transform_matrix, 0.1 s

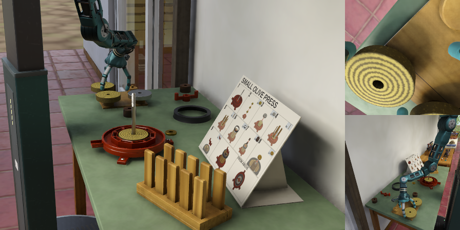R 325 306 59, -17 8 -98, 8 -99 -10, 128, tips 0 -73 153, 62 36 152, -63 36 153. Base. Camera -460 -1731 723, 45 82 -35, 88 -47 3
matrix: 0.982 0.076 -0.171 0.325 0.092 -0.992 0.084 0.306 -0.164 -0.099 -0.982 0.059; gripper: 0.128; thumb: 0.000 -0.073 0.153; index: 0.062 0.036 0.152; middle: -0.063 0.036 0.153
base: 0.000 0.000 0.000

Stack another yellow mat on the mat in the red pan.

matrix: 0.983 0.076 -0.169 0.325 0.091 -0.992 0.086 0.306 -0.161 -0.100 -0.982 0.046; gripper: 0.129; middle: -0.062 0.036 0.153
